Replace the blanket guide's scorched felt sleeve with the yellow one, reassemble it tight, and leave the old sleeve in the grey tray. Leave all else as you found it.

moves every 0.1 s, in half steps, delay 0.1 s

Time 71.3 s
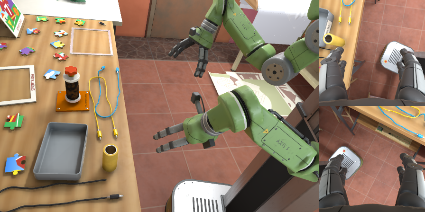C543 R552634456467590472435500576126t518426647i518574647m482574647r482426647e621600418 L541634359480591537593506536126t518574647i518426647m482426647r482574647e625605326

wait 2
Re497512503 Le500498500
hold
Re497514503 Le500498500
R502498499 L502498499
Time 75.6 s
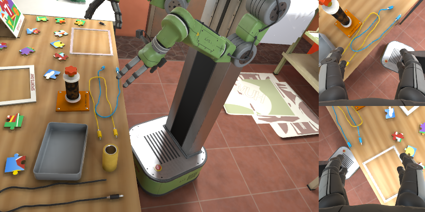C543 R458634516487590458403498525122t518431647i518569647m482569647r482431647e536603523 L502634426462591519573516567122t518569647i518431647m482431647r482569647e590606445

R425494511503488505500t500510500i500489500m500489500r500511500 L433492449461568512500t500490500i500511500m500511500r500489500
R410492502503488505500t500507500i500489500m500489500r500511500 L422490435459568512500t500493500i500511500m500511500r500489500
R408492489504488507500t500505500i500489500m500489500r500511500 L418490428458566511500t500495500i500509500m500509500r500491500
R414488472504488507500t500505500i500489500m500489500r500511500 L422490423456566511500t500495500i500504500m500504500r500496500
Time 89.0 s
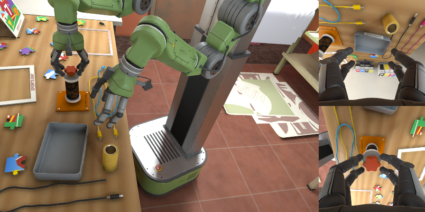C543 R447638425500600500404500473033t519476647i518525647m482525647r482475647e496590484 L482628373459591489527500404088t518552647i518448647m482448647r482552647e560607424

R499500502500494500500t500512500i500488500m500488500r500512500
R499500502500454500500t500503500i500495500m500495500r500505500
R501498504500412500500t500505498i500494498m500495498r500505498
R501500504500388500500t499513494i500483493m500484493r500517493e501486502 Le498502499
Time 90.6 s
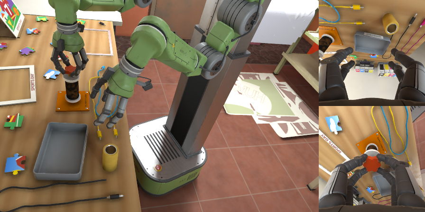C543 R447638425500600500600500506018t519484646i518518646m482517646r482483646e496583485 L482628373459591489527500404088t518552647i518448647m482448647r482552647e560607424

R501496504500384500500
R501498504500384500500
R501498504500382500500
R501496504499382502500
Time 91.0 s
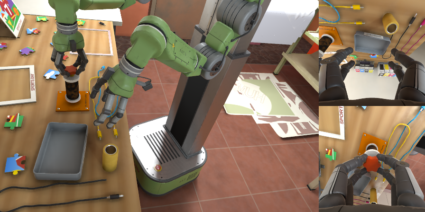C543 R448638425500600500570500571018t519484646i518518646m482517646r482483646e496579485 L482628373459591489527500404088t518552647i518448647m482448647r482552647e560608424

R499498504499384502500
R498498506500384500500
R498496506500384500500
R499498504500382500500
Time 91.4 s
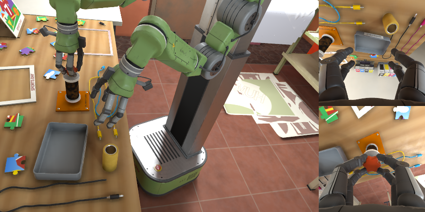C543 R448638425500600500484500599018t519484646i518518646m482517646r482483646e497576485 L482628373459591489527500404088t518552647i518448647m482448647r482552647e560608424

R499498504500384500500
R499496504499384502500
R499496504499382502500
R499498504500384500500
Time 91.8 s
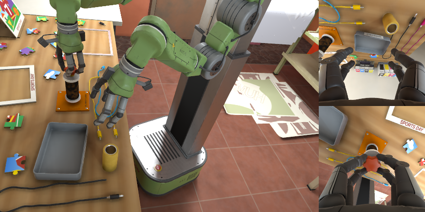C543 R448638425500600500422500562018t519484646i518518646m482516646r482483646e497573485 L482628373459591489527500404088t518552647i518448647m482448647r482552647e560608424

R499498504500392500500
R499498504500430500500e497484497
R499498504500472500500
hold
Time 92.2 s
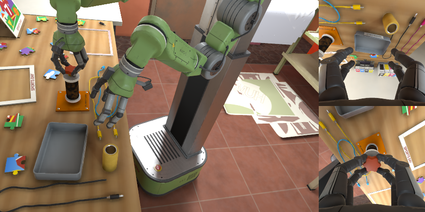C543 R448638425500600500401500515018t519484646i518518646m482516646r482483646e496570485 L482628373459591489527500404088t518552647i518448647m482448647r482552647e560607424

hold
Rt500515494i500477490m500479491r500521491
Rt500505498i500492497m500492497r500508497
Rt500499500i500501500m500501500r500499500
R499498502t500499500i500501500r500499500
Rt500499500i500502500m500502500r500499500
R499498502499506502500t500499500i500502500m500502500r500499500
R501498502499544502500t499495500i500506500m500506500r500495500
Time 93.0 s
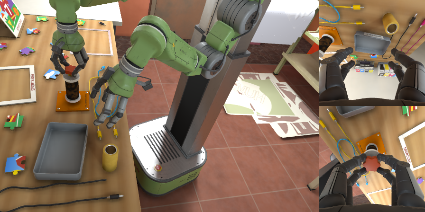C543 R447638425500600500401500516024t519480647i518520647m482519646r482480646e496571485 L482628373459591489527500404088t518552647i518448647m482448647r482552647e560607424

R501500502500588500500t499491499i500508500m500509500r500491500
R501500502500610500500t499491499i500506500
R501498502500614500500t500496500r500496500
R501498502498614499500
